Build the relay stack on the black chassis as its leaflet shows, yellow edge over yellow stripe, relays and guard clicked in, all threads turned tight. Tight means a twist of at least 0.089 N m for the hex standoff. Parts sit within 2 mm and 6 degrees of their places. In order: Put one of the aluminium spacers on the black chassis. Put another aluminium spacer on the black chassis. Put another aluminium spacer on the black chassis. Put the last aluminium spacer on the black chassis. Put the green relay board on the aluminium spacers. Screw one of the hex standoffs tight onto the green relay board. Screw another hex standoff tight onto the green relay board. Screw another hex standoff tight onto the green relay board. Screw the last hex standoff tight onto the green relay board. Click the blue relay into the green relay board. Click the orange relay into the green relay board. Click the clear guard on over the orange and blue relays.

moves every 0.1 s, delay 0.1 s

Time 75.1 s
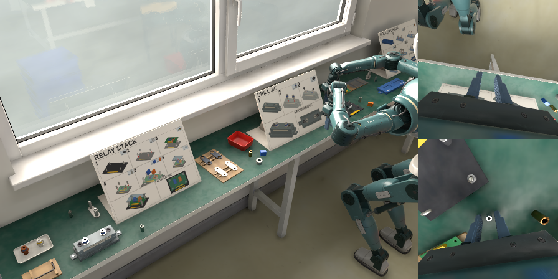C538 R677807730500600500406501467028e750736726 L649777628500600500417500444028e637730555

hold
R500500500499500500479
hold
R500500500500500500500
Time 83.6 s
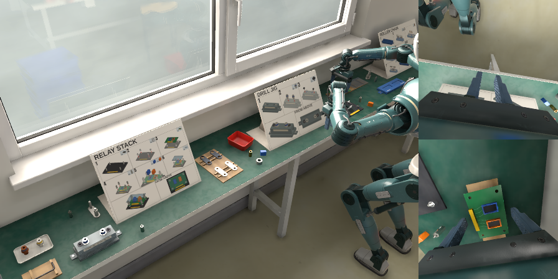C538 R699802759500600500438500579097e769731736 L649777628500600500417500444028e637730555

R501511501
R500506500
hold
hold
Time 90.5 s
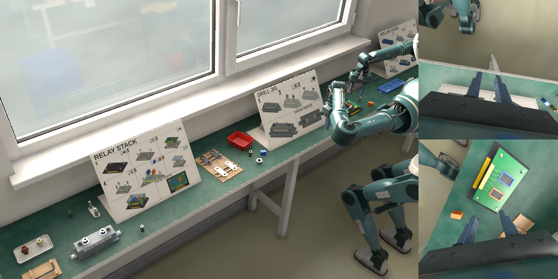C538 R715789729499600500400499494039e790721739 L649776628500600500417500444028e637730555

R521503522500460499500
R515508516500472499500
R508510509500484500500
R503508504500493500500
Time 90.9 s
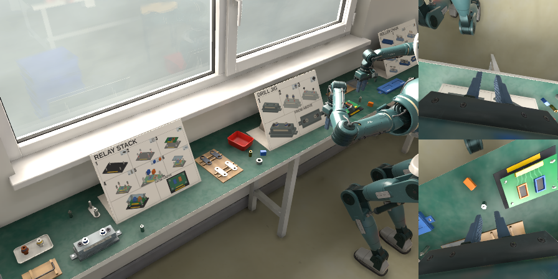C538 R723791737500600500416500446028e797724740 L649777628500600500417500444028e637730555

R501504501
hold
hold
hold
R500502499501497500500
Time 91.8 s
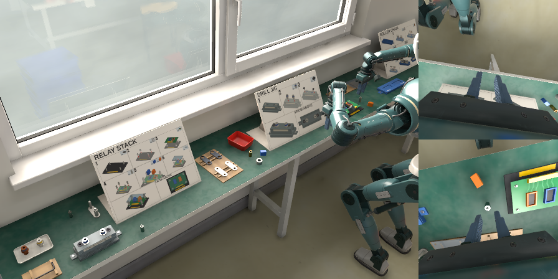C538 R724795736500600500427500432028e797726740 L649777628500600500417500444028e637730555

R503513496500483500500
R502515497500486500500
R502517497500490500500
R501517498500495500500
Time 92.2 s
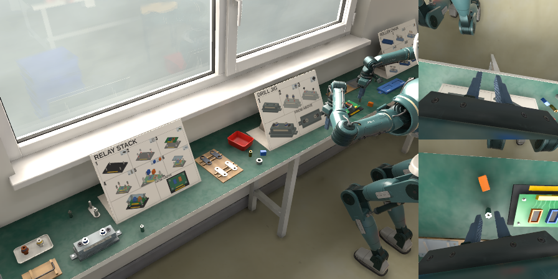C538 R725801735500600500442500418028e798729740 L649777628500600500417500444028e637730555

R501514499
R500509500
Re499498500
hold
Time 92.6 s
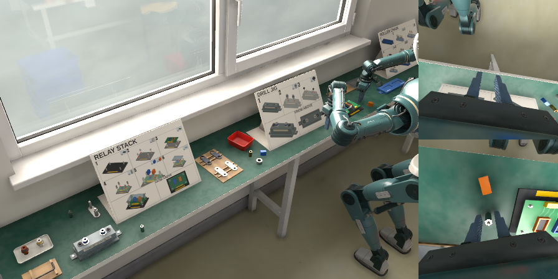C538 R725805735500600500444500417028e797731740 L649776628500600500417500444028e637730555

R500499500500500500472
hold
hold
hold
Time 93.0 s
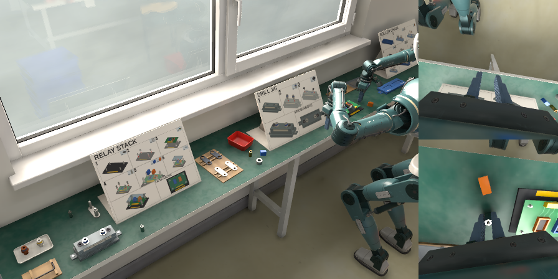C538 R725805735500600500444500417013e797730740 L649777628500600500417500444028e637730555

hold
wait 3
R500496500
R500491500
R500482500
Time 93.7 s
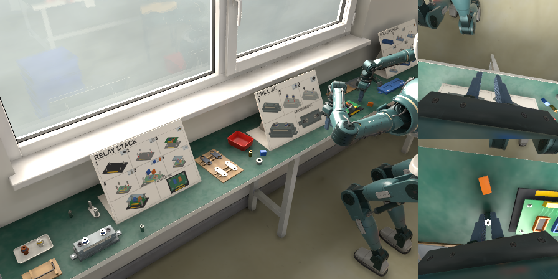C538 R725803735500600500443500418012e798729740 L649777628500600500417500444028e637730555

R499474498500499500500
R496468492500494500500
R492468486500488499500
R489478482500484499500
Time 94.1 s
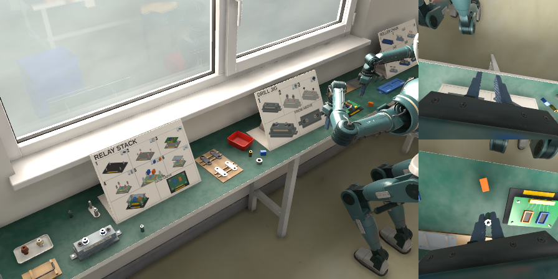C538 R724791732500600500451500413012e797724740 L649776628500600500417500444028e637730555

R487490479500482500500
R487497478500482500500
R487500479500482500500e483497499
R487504479500482500500e481496498
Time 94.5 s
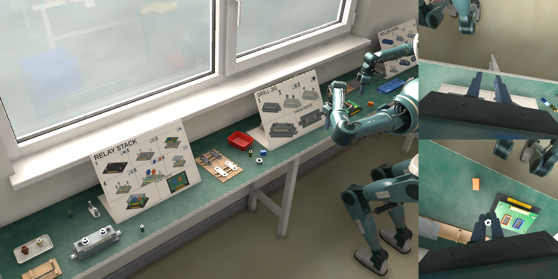C538 R718788723500600500476500403012e790723739 L649776628500600500417500444028e637730555

R488507481500484500500e484501499
R492511486500488500500e486505499
R495513492500493500500
R498510497500497500500
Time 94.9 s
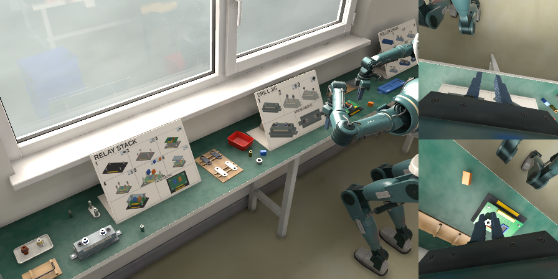C538 R714792717500600500494500400012e784724739 L649777628500600500417500444028e637730555

R499506499
hold
hold
R500500500
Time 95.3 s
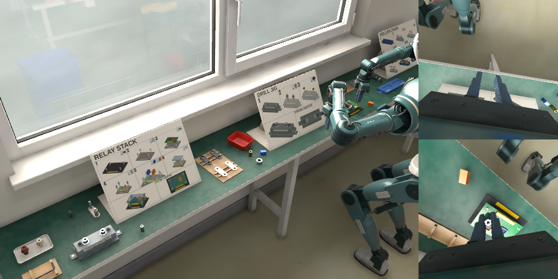C538 R714794716500600500494500400012e784725739 L649777628500600500417500444028e637730555

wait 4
R503503500
R505505500
R505506500
R504506500
R503506500
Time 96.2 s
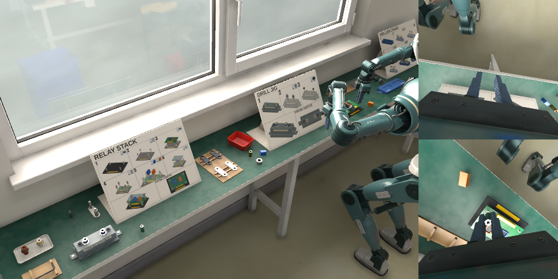C538 R716796716500600500494500400012e785726739 L649777628500600500417500444028e637730555

R501506500
R500505500
R500505500
hold
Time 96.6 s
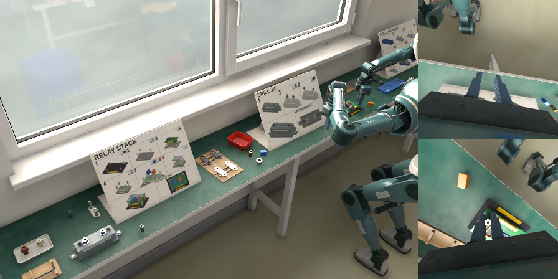C538 R716798716500600500494500400012e785727739 L649777628500600500417500444028e637730555

hold
R500502500499522500500
R500501500499544500500
R500501500500553500500
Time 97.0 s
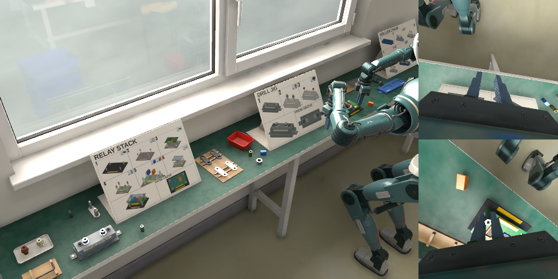C538 R716798716500600500474500404012e785727739 L649777628500600500417500444028e637730555

R500501501500554501500e501498500
R500501501500554501500
R500501501499555500500
R500501501499555500500e501497500
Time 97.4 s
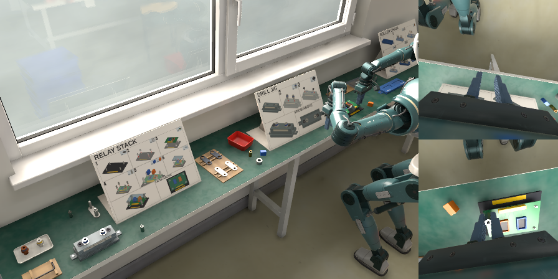C538 R716798716500600500413500451012e785727739 L649777628500600500417500444028e637730555

R500501501500555500500
R500501501500554500500
R500501502500554501500
R501501502500554501500e502499500
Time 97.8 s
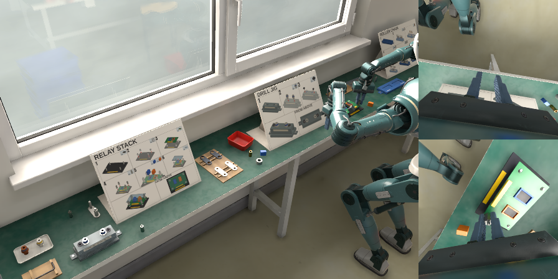C538 R716798716500600500404500528012e785726739 L649777628500600500417500444028e637730555

R501501502500554501500
R501501502500555500500
R501501501500555500500e501497500
R501501501500554500500
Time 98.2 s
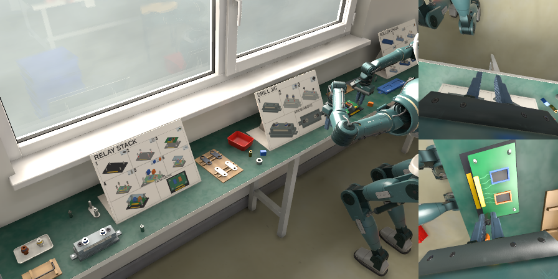C538 R716799716500600500454500589012e785725739 L649777628500600500417500444028e637730555

R501501501499554500500
R502501501499554500500e502497500
R502501501500554500500
R502501501500554500500
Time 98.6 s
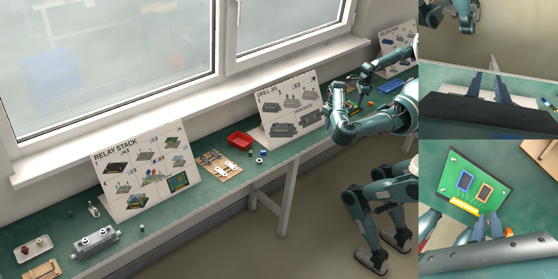C538 R716799716500600500531500595012e785724739 L649776628500600500417500444028e637730555

R502501501500554500500 L500500500
R502501500500554500500e499496499
R502501500499554500500
R502501500499554500500
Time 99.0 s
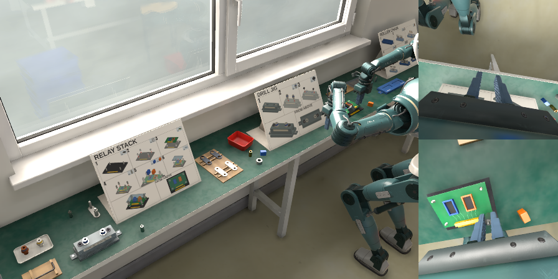C538 R716799717500600500590500545012e785723739 L648777628500600500417500444028e637730555

R502501500499555500500
R501501500499554500500e499495499
R501500500499554500500
R501499499499554500500
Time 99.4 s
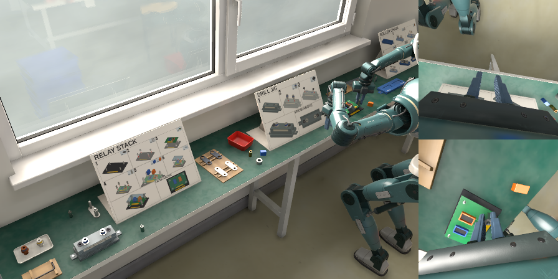C538 R716799717500600500594500467012e784721738 L648776628500600500417500444028e637730555

R501498499499551500500
R501498500500532500500
hold
hold
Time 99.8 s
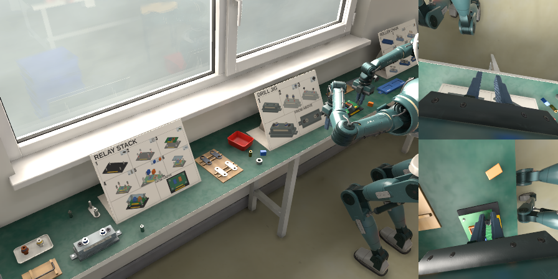C538 R716799716500600500560500420012e784721738 L648777628500600500417500444028e637730555

R500498500500500500500
hold
R500498500500500501510
R500498500500500501509
hold
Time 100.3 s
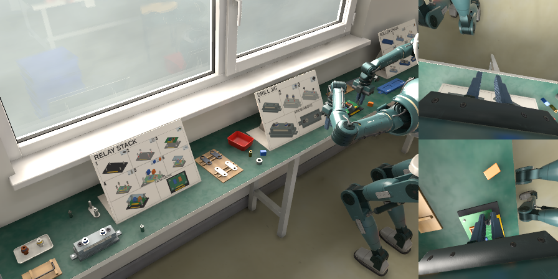C538 R716798717500600500560500420017e785721738 L648776628500600500417500444028e637730555

hold
R500500500500496500500
R500500500500477499500
R500501500500457499500
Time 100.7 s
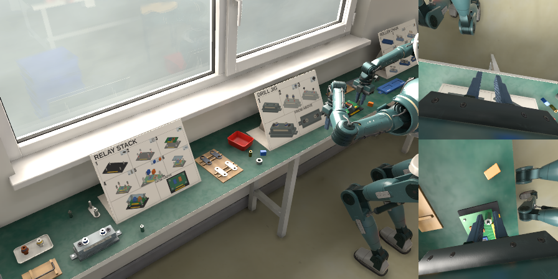C538 R716798717500600500564500424021e785721738 L649777628500600500417500444028e637730555

R500501500500448500500e500501500
R500500500501446500500
R500500500501445500500
R500500500500445500500
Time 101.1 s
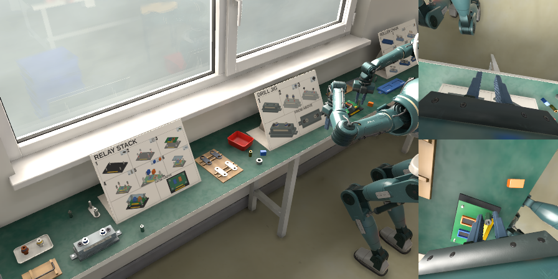C538 R716798716500600500599500489021e785722739 L649777628500600500417500444028e637730555

R500500500500446500500
R500500500500446500500e500501500
R500500500501445500500
R500500500501445500500
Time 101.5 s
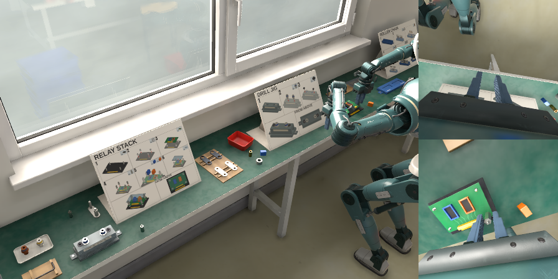C538 R716798717500600500577500564021e785723739 L649777628500600500417500444028e637731555

R500500500500445500500
R500501501500445500500e500501500
R500501501500446500500
R500500500501446500500
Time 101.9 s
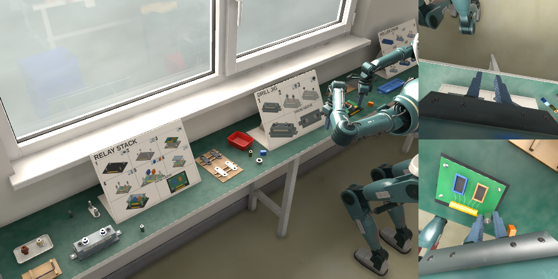C538 R716798717500600500506500600021e785724739 L648776628500600500417500444028e637730555

R500500500501446500500
R500500499500445500500
R500500500500445500500e500500500
R500500500501445500500
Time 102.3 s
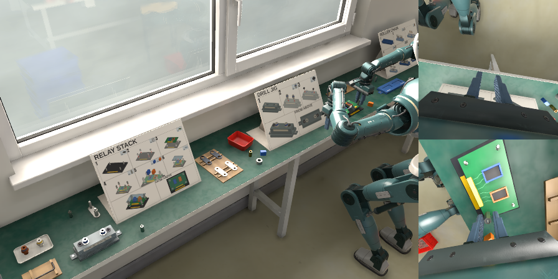C538 R716798716500600500433500574021e786726739 L648776628500600500417500444028e637730555

R500500500501446500500
R500501500500445499500
R500501500500445499500
R500500500500446500500e500500500
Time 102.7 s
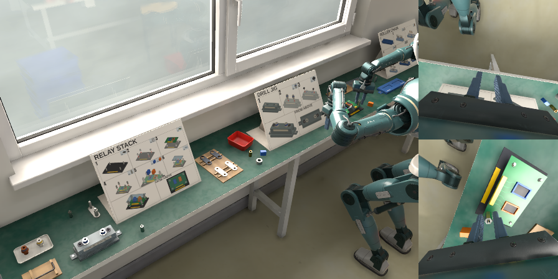C538 R716799717500600500400500502021e785727739 L649777628500600500417500444028e637730555

R500500500501446500500
R500500500501445500500
R500500500500445500500
R500500500500450500500e500501500
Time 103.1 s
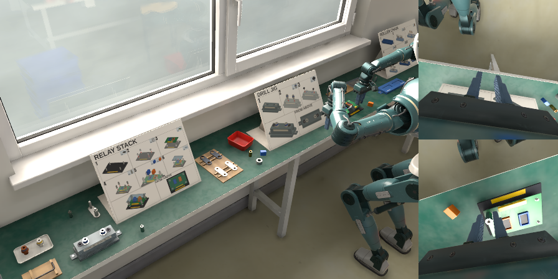C538 R716799716500600500429500429021e786728740 L648777628500600500417500444028e637730555

R500500500500468500500
hold
R500500500500498500500
R500500500500500500479
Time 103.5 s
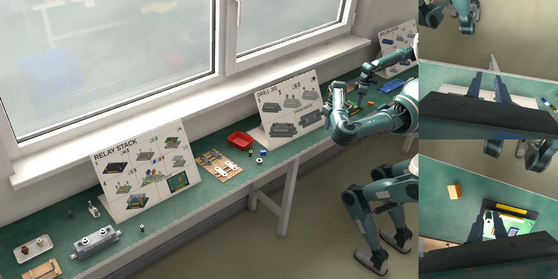C538 R716799717500600499461499408021e786727740 L649777628500600500417500444028e637730555

hold
hold
hold
R500500501501504500500
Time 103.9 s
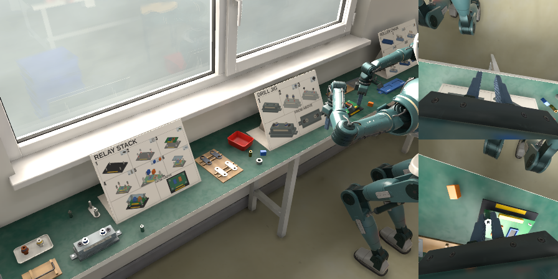C538 R716799716500600499461499408012e786727739 L648777628500600500417500444028e637730555

R500500501501523500500
R500500501500543500500
R500500501500553500500e501496500
R500500501500555500500
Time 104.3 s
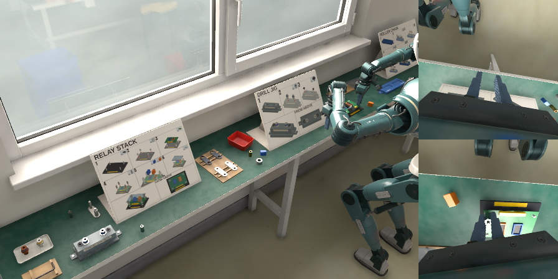C538 R716799716500600500427500432012e785727739 L649777628500600500417500444028e637730555

R501500501499555500500
R501500501499555500500
R501500501499555500500e501498500
R501500501500555500500
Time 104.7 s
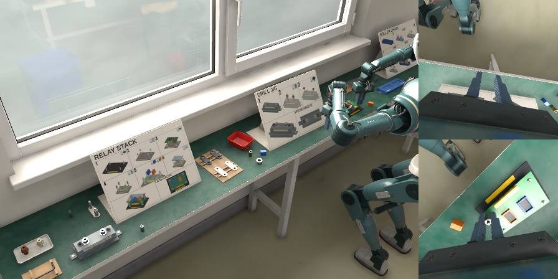C538 R716799716500600500400500505012e785726739 L648777628500600500417500444028e637730555

R501500501500556500500
R501500501500555500500e501498500
R501500501500555500500
R501500501499555501500
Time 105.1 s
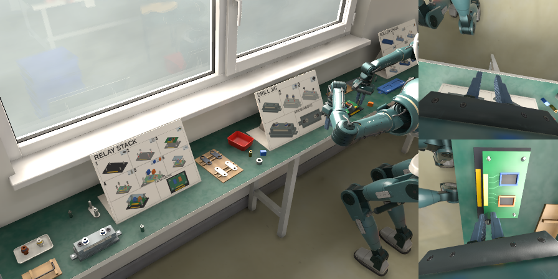C538 R716799716500600500434500575012e785726739 L648777628500600500417500444028e637730555

R501500501499555501500e500496499
R501500501500556500500
R501500501500556500500
R501500501500555500500
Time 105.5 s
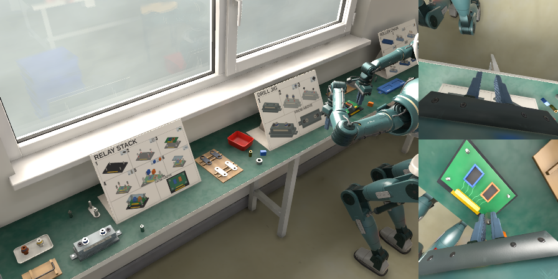C538 R716799716500600500509500600012e785725739 L648777628500600500417500444028e637730555

R501500501500555500500
R501500501499555500500e499496499
R501500501499555500500
R501500501499555500500
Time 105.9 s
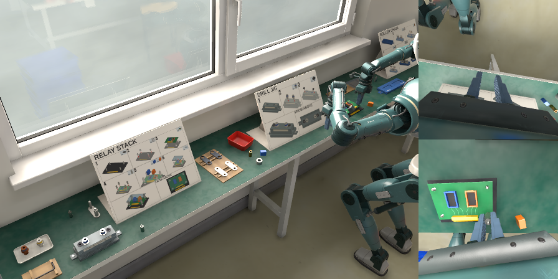C538 R716799716500600500578500562012e785723739 L648777628500600500417500444028e637730555

R501500501500555500500
R501500501500555500500
R501500501499555500500e499496499
R501500501499555500500
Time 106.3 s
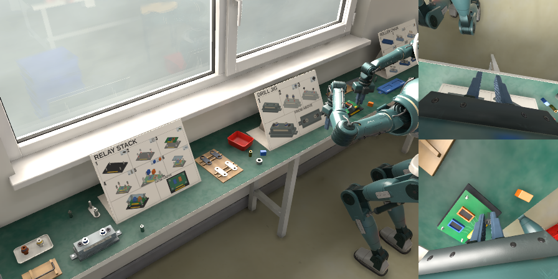C538 R716799716500600500599500487012e784723739 L648777628500600500417500444028e637730555

R501500501500555500500
R500500501500551500500
R500500501500533500500
hold
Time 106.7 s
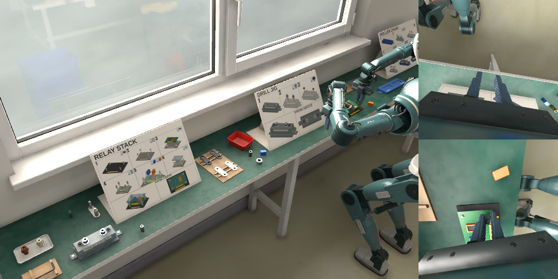C538 R716799716500600500564500423012e784722738 L649776628500600500417500444028e637730555

hold
hold
R500500501500500500510
R500500501500500500509
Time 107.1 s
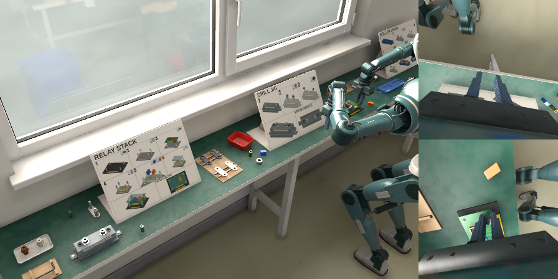C538 R716799716500600500560500420013e784722738 L649777628500600500417500444028e637730555

hold
hold
R500500500500488500500
R501500500500467500500e501499500
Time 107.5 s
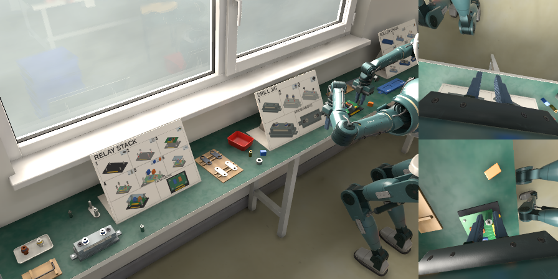C538 R716799717500600500561500421021e784722739 L649777628500600500417500444028e637730555

R501500499500451500500
R500500499500446500500
R500500500500445500500
R500500501501445500500
